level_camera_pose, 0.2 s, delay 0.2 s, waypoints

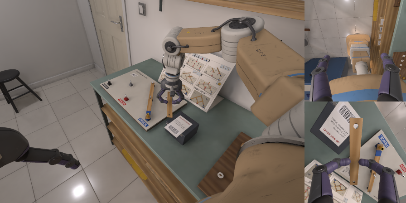R 83 496 531, 0 100 1, -100 0 9, 18, tips 0 -19 130, 0 15 131. L -210 286 87, 0 100 -1, 76 0 65, 126, tips 0 75 146, 0 -74 147. Base. Head -40 42. Camera 637, 0 67 74, 100 0 0
R521624383500600501400500509018t500500500i500500500 L448572272500600499576500565126t500500500i500500500 B500500500 E500500

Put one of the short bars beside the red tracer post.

R521624383500600501400500508003t500504498i500494496 L448572272500600500576500564126 B581500500 E504501
